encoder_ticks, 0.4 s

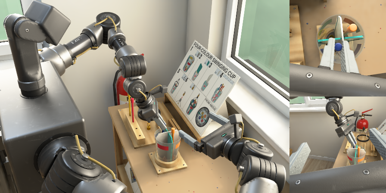R joints 56 51 -43 110 -43 42 -120, 474 -138 367, -14 99 -7, 98 15 14, 110. L joints 103 30 -112 128 -59 -30 -23, 509 142 172, 46 -22 -86, -43 -90 0, 12. Torso joints 826. Base. Camera 0 -780 947, 36 77 -52, 90 -43 -2
2687,2628,1560,3295,1558,2531,688,110,3215,2390,773,3503,1373,1711,1786,12,826,0,0,2048

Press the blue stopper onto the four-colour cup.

2690,2624,1554,3285,1554,2533,682,110,3186,2391,755,3480,1406,1687,1749,0,827,0,0,2048
